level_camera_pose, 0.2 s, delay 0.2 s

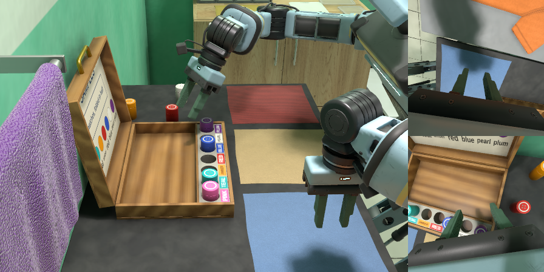R -42 569 1057, -45 86 -23, -46 0 89, 60. L 225 557 625, 0 100 0, -100 0 -4, 34. Base. Camera 680, 0 53 85, 100 0 0
R490642514455586477454500589060 L556639406500600500400500496034 B500500500

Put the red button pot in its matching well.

R486645531451586488475499597060
